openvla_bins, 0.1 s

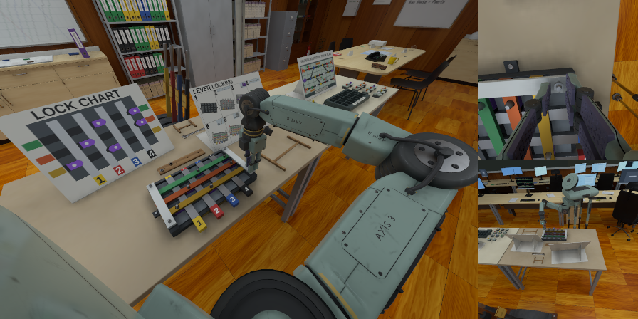R 44 20 619, 0 73 68, 57 56 -60, 21. Base. Camera 514, 0 -73 -68

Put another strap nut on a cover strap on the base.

117 120 124 128 113 113 44 128 128 128
